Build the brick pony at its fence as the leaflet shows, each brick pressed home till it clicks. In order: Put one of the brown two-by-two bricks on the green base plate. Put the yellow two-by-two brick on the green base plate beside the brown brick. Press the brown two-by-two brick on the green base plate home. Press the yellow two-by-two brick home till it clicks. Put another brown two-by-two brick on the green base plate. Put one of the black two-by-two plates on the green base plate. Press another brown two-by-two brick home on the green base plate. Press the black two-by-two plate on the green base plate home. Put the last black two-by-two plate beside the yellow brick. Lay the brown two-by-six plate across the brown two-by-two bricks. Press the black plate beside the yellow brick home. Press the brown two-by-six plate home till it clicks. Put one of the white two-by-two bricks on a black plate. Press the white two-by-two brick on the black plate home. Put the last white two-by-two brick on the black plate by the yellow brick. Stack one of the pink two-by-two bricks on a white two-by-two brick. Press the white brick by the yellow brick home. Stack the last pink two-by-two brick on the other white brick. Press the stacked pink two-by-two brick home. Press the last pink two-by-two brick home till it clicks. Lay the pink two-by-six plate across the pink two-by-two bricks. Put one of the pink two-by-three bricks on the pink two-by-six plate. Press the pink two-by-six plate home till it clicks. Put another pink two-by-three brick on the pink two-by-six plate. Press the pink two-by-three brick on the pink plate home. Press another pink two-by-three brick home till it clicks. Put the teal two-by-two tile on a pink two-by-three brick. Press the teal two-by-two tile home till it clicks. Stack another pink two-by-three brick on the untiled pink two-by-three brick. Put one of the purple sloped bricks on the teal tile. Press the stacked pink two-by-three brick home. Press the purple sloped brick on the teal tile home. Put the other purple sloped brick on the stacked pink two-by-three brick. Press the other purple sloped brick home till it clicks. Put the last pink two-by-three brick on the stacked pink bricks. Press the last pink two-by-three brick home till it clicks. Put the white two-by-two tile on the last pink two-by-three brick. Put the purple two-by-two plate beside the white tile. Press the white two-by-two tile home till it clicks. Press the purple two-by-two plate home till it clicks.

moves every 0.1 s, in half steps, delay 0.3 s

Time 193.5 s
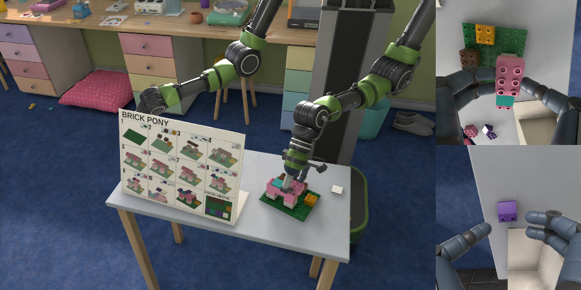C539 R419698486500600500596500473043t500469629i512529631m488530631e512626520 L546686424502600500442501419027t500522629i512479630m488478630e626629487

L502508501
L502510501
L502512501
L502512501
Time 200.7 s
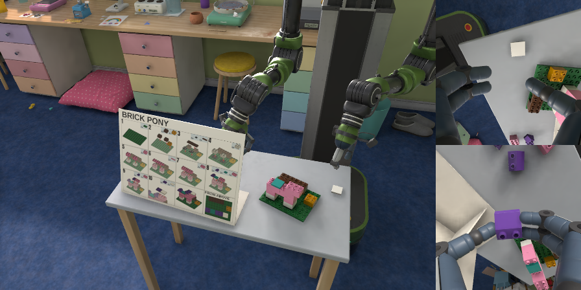C539 R504682454500600500580500560027t500478629i512522630m488522631e554638543 L586684447500600500441501420043t500531630i512471631m488471631e664638513

R579510440499474497500
R557520457498482499500
R536528475498488499500
R518524489
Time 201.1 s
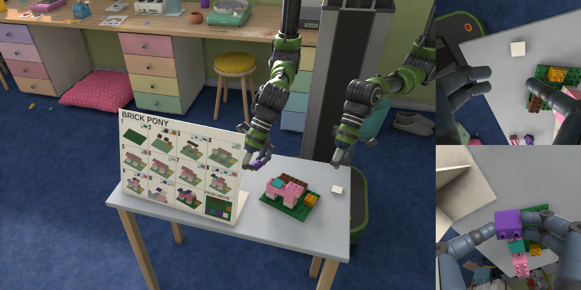C539 R521683442501600500568499574027t500478629i512522630m488522631e553638538 L586684447500600500441501420043t500531630i512471631m488471631e664638513

R506514497
hold
hold
hold
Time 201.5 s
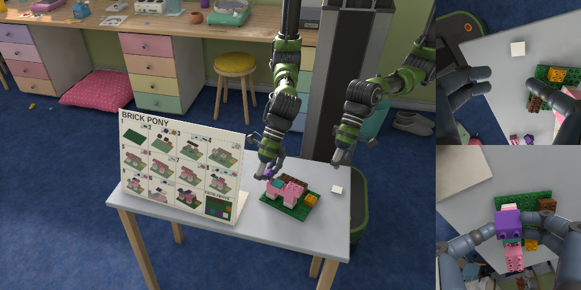C539 R529686436501600500561499579027t500478629i512522630m488522631e552638535 L586684446500600501441501420043t500531630i512471631m488471631e664638513

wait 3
R501498503
hold
hold
R503502502502498501500
R506506501
R506508501502498501500
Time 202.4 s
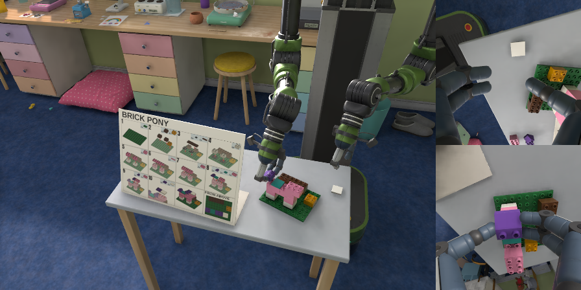C539 R529687436502600500561499579027t500478629i512522630m488522631e552638535 L586684447500600501441501420043t500531630i512471631m488471631e664638513

R504508500
R502510501
R500510500
R499510502
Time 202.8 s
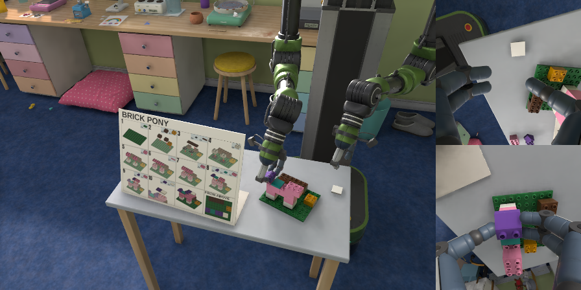C539 R529688436501600501560499580027t500478629i512522630m488522631e553638535 L586684447500600501441501420043t500531630i512471631m488471631e664638513

R499510502
hold
hold
L500500500
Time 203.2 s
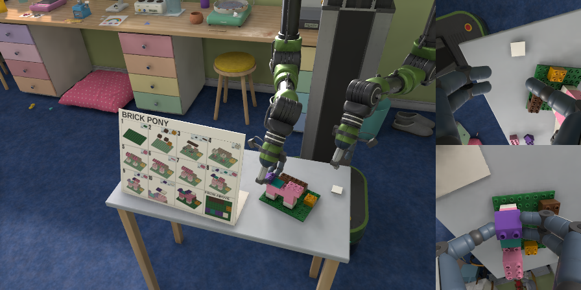C539 R529690435501600500560499580027t500478629i512522630m488522630e552638535 L586684447500600501441500420043t500531630i512471631m488471631e664638513

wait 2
R501502503t500502499i500497499m500497499
R501500503t500500501i500499500m500499500
Rt500499500i500502500m500501500
R502496501t500497500i500503500m500503500
R502482501t500497499i500504500m500504500
R502466501t500500501i500495500m500500501
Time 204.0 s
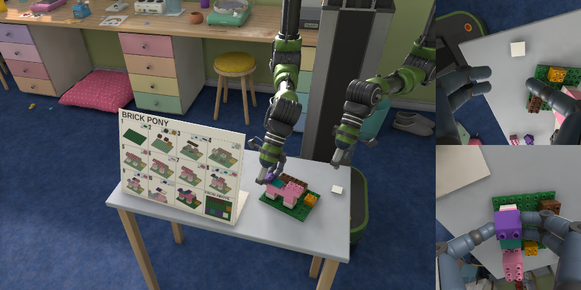C539 R529690436501600500560499580028t500477629i512522631m488522630e552638535 L586684446500600501441501420043t500531630i512471631m488471631e664638513

R503460499t500500501i500495500m500500501
R505464499i500495500
R506476497499500502500t500499500i500495500m500501500
R506486497i500495500
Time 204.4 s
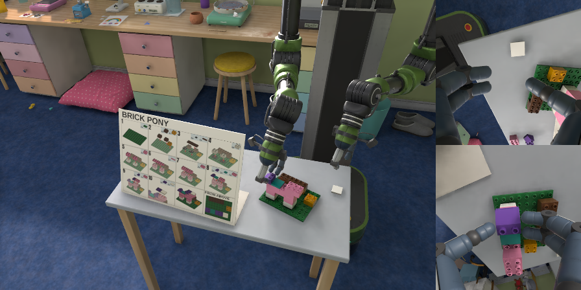C539 R529687435501600500560499580032t500475629i512523631m488525631e552638535 L586684446500600501441501420043t500531630i512471631m488471631e664638513

R504494498499498502500i500495500
Ri500495500
Ri500495500
Ri500495500
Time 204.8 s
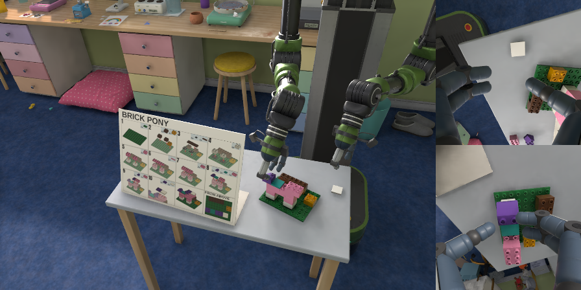C539 R530683435500600500560500580030t500474630i512517631m488525631e552638534 L586684446500600501441501420043t500531630i512471631m488471631e664638513

Ri500495500
R502500501i500495500
Ri500495500
Rt500501500i500498500m500499500
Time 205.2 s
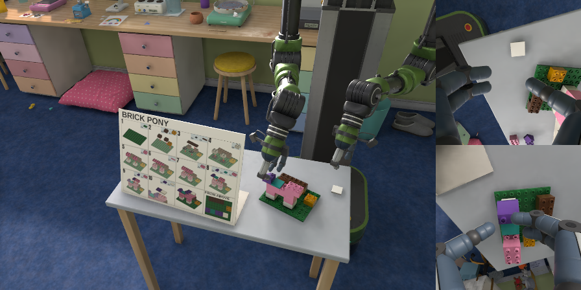C539 R530683435500600500559500581027t500474630i512511631m488526631e552638534 L586684446500600501441501420043t500531630i512471631m488471631e664638513

R501502503t500504499i500499499m500497499
R501504503t500504500i500497500m500496500
R501510503t500505500m500495500
R501514503t500505500m500495500
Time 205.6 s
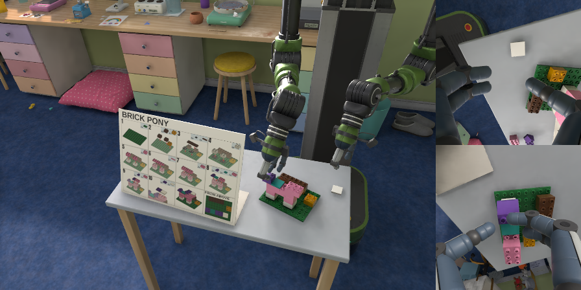C539 R530683435500600500559500581024t500475630i512507631m488525631e552638534 L586684446500600501441501420043t500531630i512471631m488471631e664638513

R501518503t500505500i500499500m500495500
R501516503t500505500m500495500
R501514505t500503500m500495500
R501514505t500499500m500495500
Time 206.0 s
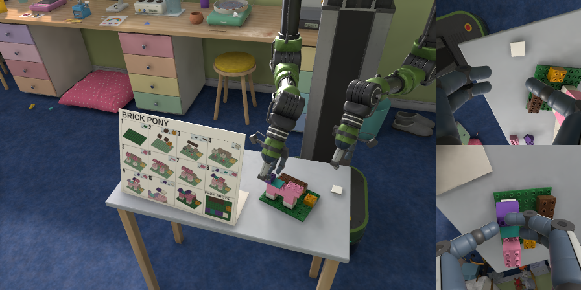C539 R530685435500600500559500581014t500481630i512504631m488520631e553638534 L586684446500600501441501420043t500531630i512471631m488471631e664638513

R500514507m500495500
Rm500496501
Rm500496501
Rm500496501
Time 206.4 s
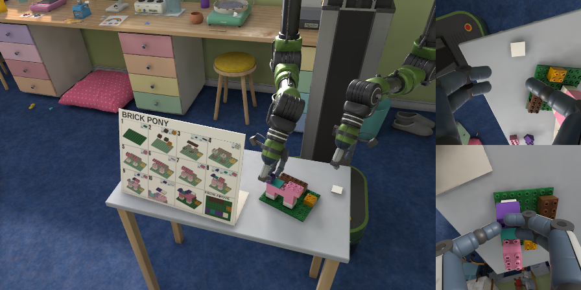C539 R530687435500600499559501581009t500482629i512503630m488514630e553638534 L586684447500600500441500420043t500531630i512471631m488471631e664638513

Rm500496501
Rm500496501
R500504504m500496501
R499488502m500496501
R500478500t500497501i500520502m500514500
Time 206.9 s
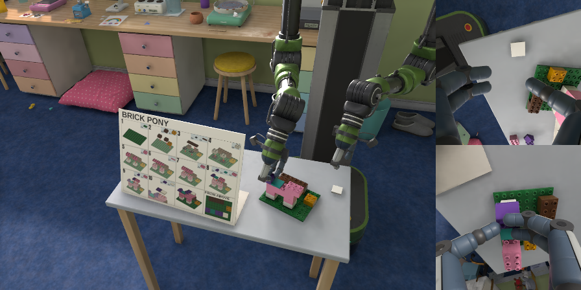C539 R531687435500600499559501581007t500482629i512502629m488510630e553638534 L586684446500600500441500420043t500531630i512471631m488471631e664638513

R500474500t500488500i500528500m500521498
R502476501t500488500i500522500m500522499
R502482501i500513500m500513500
R502484501i500505500m500505501
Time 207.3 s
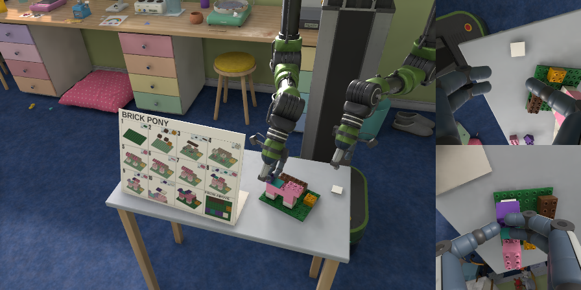C539 R530686435500600500559500581010t500481629i512507631m488509631e553638534 L586684446500600501441501420043t500531630i512471631m488471631e664638513

R500484500i500502500
R499482502
R499482502
R501484503
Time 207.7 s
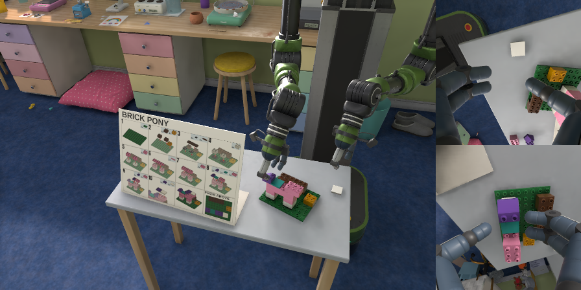C539 R530682435500600500559500581043t500469630i512529631m488530630e552638534 L586684447500600500441500420043t500531630i512471631m488471631e664638513

R502486501
R502486501
R502486501
hold
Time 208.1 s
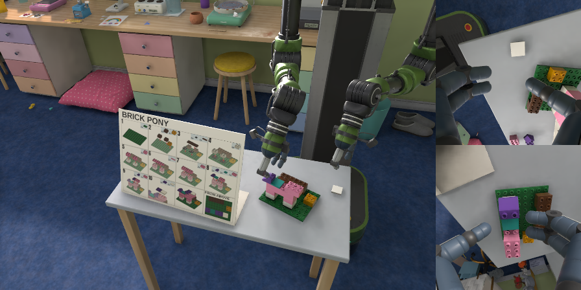C539 R530680435500600500559500581044t500469630i512530631m488530631e552638533 L586684446500600501441501420043t500531630i512471631m488471631e664638513

R501494503
hold
hold
hold
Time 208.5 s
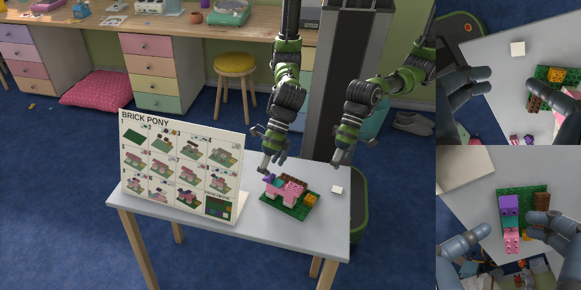C539 R530678435500600500559500581044t500469630i512530631m488530631e552638533 L586684446500600501441501420043t500531630i512471631m488471631e664638513

R492502509500512500500
R484504519499526502500
R474510533499544502500
R466514543500556500500
R460516548500564500500
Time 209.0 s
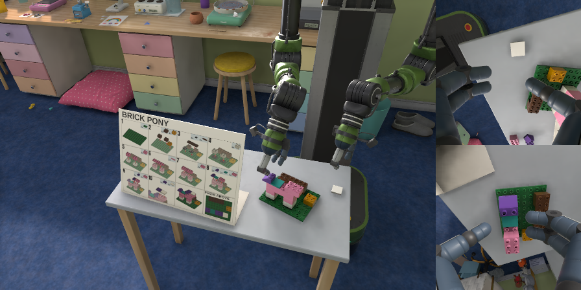C539 R530678435500600500560500580044t500469630i512530631m488530631e552638533 L586684446500600501441501420043t500531630i512471631m488471631e664638513

R456518551500568500500
R455518553500570500500
R455518553500572500500
R455518553502572501500
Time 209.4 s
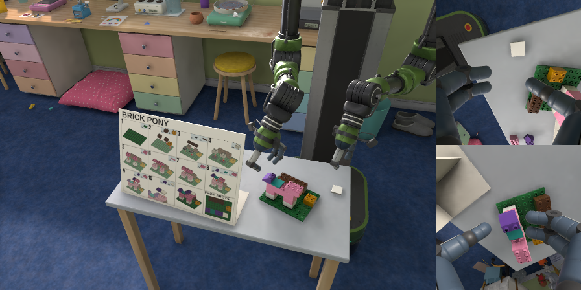C539 R525680441500600500581500559044t500469630i512530631m488530631e553638536 L586684446500600501441501420043t500531630i512471631m488471631e664638513

R457518554502570501500
R455518553502570501500
R455518553501570503500
R455518553502572501500
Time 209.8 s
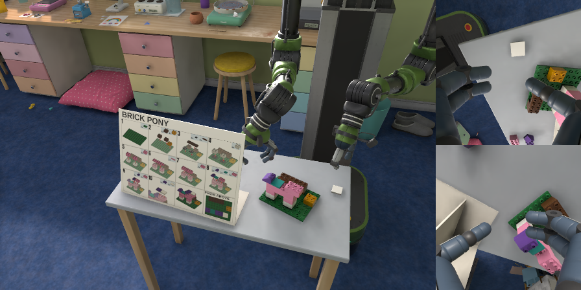C539 R517683450501600499598500522044t500469630i512530631m488530631e553638537 L586684446500600501441501420043t500531630i512471631m488471631e664638513

R457518554502570501500
R457518554500570500500
R457518554500570500500
R455520553500570500500
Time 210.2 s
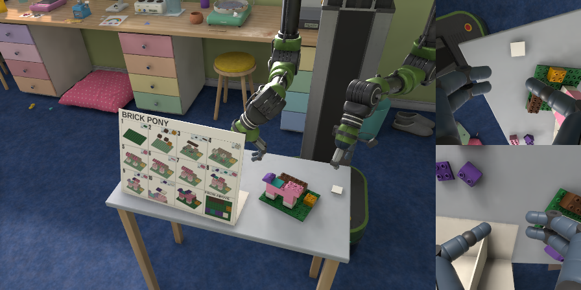C539 R510686458500600499598500480044t500469630i512530631m488530631e552638537 L586684446500600501441501420043t500531630i512471631m488471631e664638513

R456522551502568501500
R461526547502564501500
R467528541502556501500
R478534529500538500500
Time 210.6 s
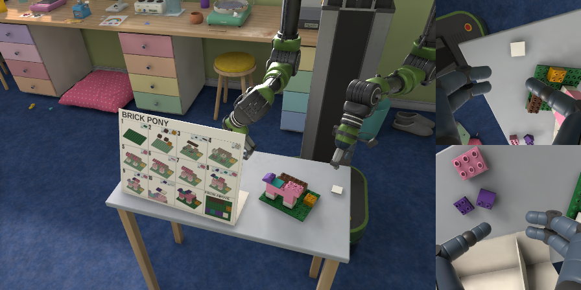C539 R502690467500600499582499443044t500469630i512530631m488530631e551638536 L586684446500600501441501420043t500531630i512471631m488471631e664638513

R487538518500522500500
R495528509
hold
hold
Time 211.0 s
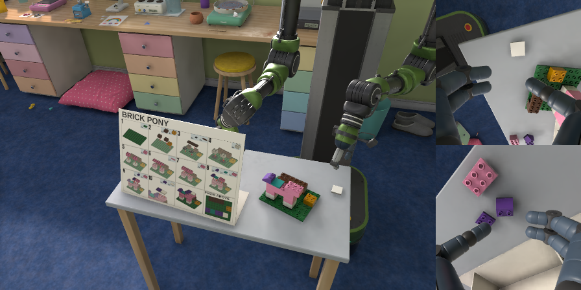C539 R496695474500600499559500419044t500469630i512530631m488530631e550638535 L586684446500600501441501420043t500531630i512471631m488471631e664638513

R502500501
hold
hold
R502510501
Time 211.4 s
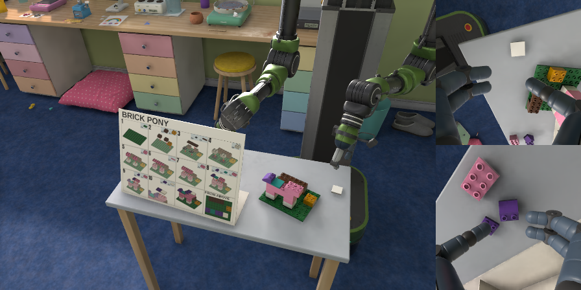C539 R495698475500600499555500417044t500469630i512530631m488530631e549638534 L586684446500600501441501420043t500531630i512471631m488471631e664638513

R502522501
R503534499502500501500
R503540502
R502538501
R502534501t500504500i500496500m500496500
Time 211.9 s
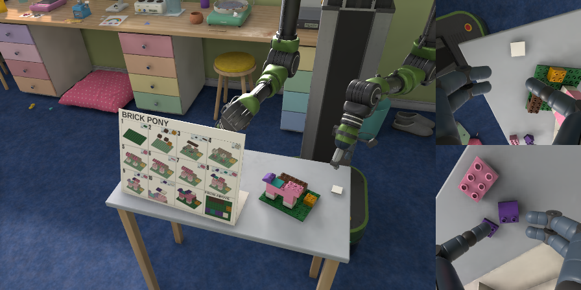C539 R495701475500600500555500417044t500469630i512530631m488530631e549638534 L586684446500600501441501420043t500531630i512471631m488471631e664638513

R502528501t500505500i500495500m500495500
R502522501t500505500i500495500m500495500
Rt500505500i500495500m500495500
Rt500505500i500495500m500495500
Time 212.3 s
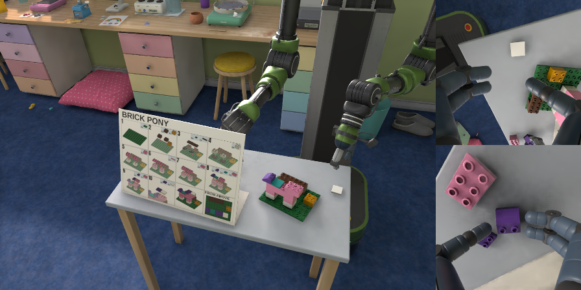C539 R495707475500600500555501417040t500471630i512528631m488528631e549637533 L586684446500600501441501420043t500531630i512471631m488471631e664638513

Rt500505500i500495500m500495500
R501500503t500501500i500499500m500499500
Rt500502498i500499499m500498499
Rt500505497i500497498m500496498
Rt500507497i500495498
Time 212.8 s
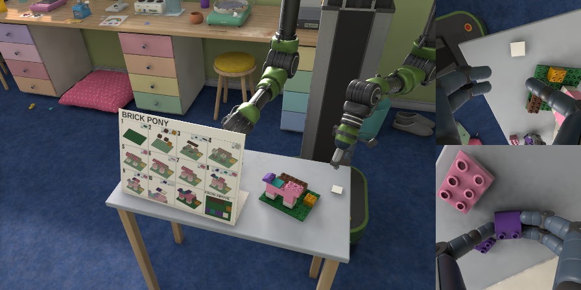C539 R496709475500600500555500417028t500477630i512522631m488522631e549637533 L586684446500600501441501420043t500531630i512471631m488471631e664638513

Rt500506497m500495498
hold
hold
R504476498500496500500
R508456493500492500500
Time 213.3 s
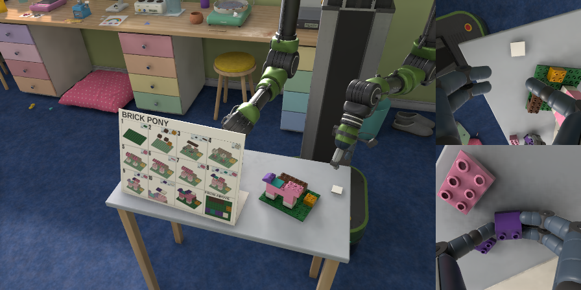C539 R495710475500600500555500417027t500478629i512522630m488522631e549637533 L586684446500600501441501420043t500531630i512471631m488471631e664638513

R521438480500476500500
R535436467500460500500
R545438455499446502500
R551440449499442502500
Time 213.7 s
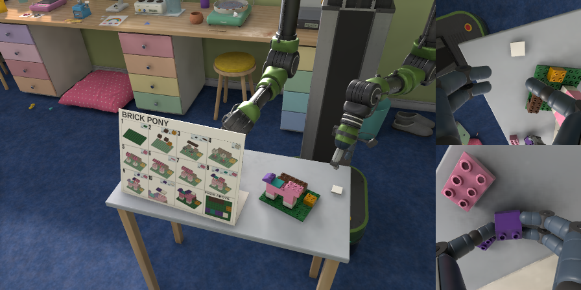C539 R496707474500600500557500418027t500478628i512522630m488522631e549637534 L586684446500600501441501420043t500531630i512471631m488471631e664638513

R555444446499438502500
R555448446498438499500
R555452446498436499500
R555454446497436501500
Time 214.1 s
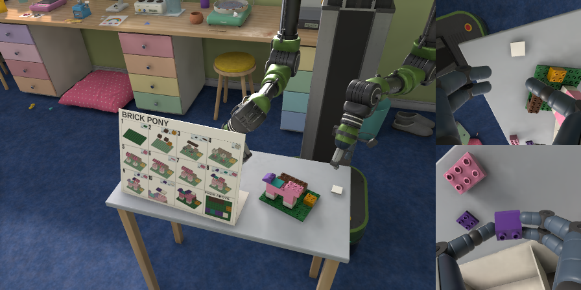C539 R502696468499600500577501436027t500478628i512522630m488522631e551638535 L586684446500600501441501420043t500531630i512471631m488471631e664638513

R556458444497436501500
R556460444497436501500
R555464442498436499500
R555468442498434499500
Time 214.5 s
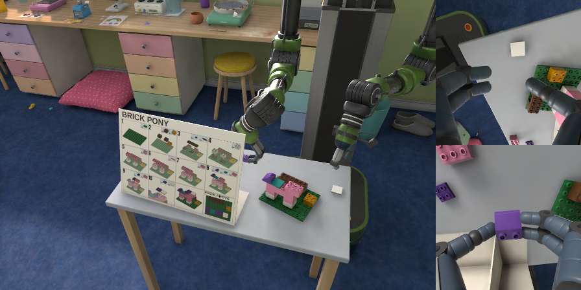C539 R511688458499600499595501468027t500478628i512522630m488522631e552638536 L586684446500600501441501420043t500531630i512471631m488471631e664638513

R557474443498434499500
R557478443497434501500
R557482443496434500500
R557486443497434498500
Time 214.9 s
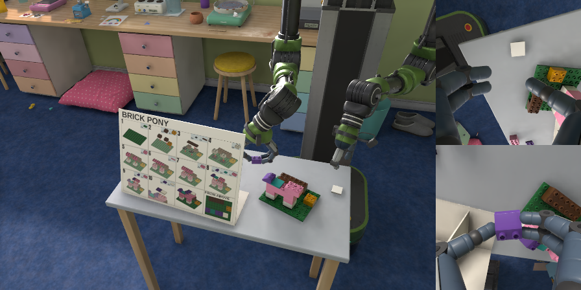C539 R521682448499600498600501505027t500478628i512522630m488522631e552638535 L586684446500600501441501420043t500531630i512471631m488471631e664638513

R557492443497434498500
R554496443498434499500
R552500447498438499500
R545504455498446499500
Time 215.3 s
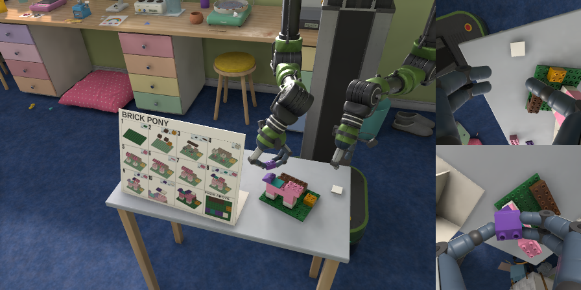C539 R530679438500600497590501543027t500478628i512522630m488522631e553637532 L586684446500600501441501420043t500531630i512471631m488471631e664638513

R534514466498460499500
R521526480498476499500
R511522490498488499500
hold
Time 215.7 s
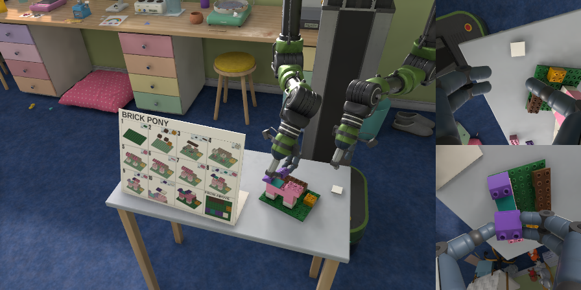C539 R539679429502600497569501572027t500478628i512522630m488522631e553637529 L586684446500600501441501420043t500531630i512471631m488471631e664638513

Rt500505499i500495498m500494497
hold
hold
R502502504504498500500
